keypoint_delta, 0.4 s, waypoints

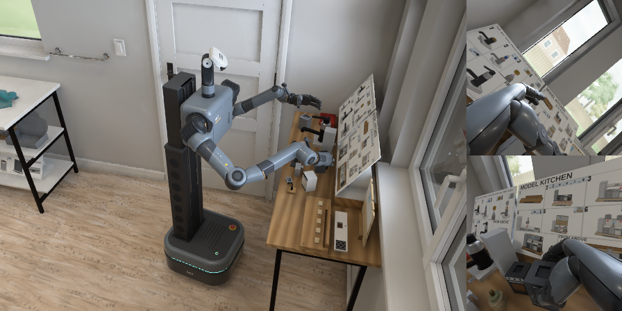R 475 1265 1644, 5 71 70, 100 -2 -5, 47, tips 17 13 124, 26 76 124, 6 77 125, -15 77 121. L 435 1118 1940, 13 -8 -99, -98 11 -14, 96, tips 17 13 122, 29 -106 124, 6 -107 125, -18 -107 121. Base. Camera 2240, 1 61 80, 100 -2 0

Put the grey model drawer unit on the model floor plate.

R495442468514498501485499503t501522496i499488498m500493499r500496499 L500500500
